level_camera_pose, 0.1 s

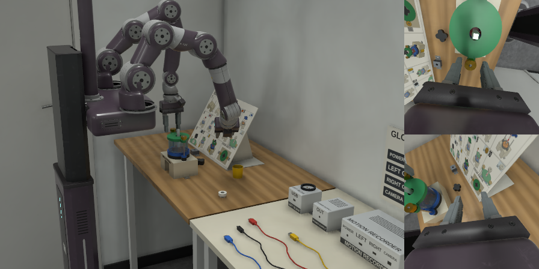R 88 618 1963, -7 64 76, 100 0 9, 44. L -132 626 2073, 1 100 -1, -92 1 -39, 44. Base. Camera 803, 0 30 95, 100 0 0
R522655741493564576600500509044 L467656768501600499408501461044 B500500500

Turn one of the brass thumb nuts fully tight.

L467656768501600499402501480004
